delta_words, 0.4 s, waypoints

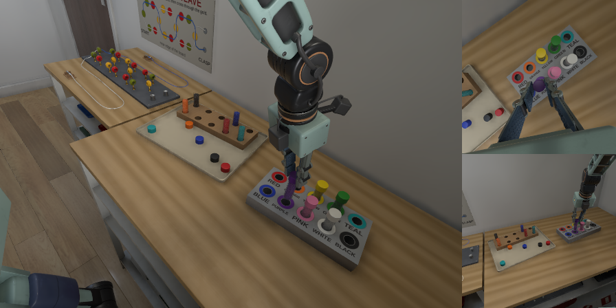R 185 379 391, 28 95 16, 48 1 -87, 27. Base. Camera 517, 7 65 76, 99 -10 0

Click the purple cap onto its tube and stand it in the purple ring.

R down 7 tipaway 0 close 27 B500500500
